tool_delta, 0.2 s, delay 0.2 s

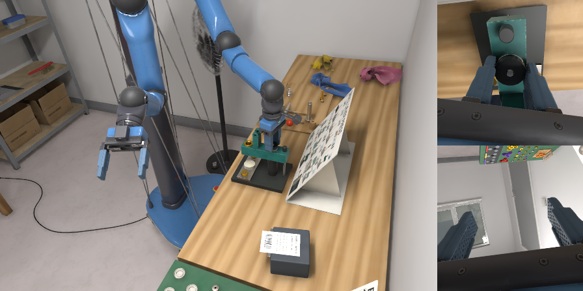R -297 550 620, -6 42 -90, 100 0 -7, 94. L 123 775 974, 0 100 0, -64 0 -77, 39. Base. Camera 1717, -6 61 79, 100 10 0

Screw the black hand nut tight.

R500500500 L500500500500500512515
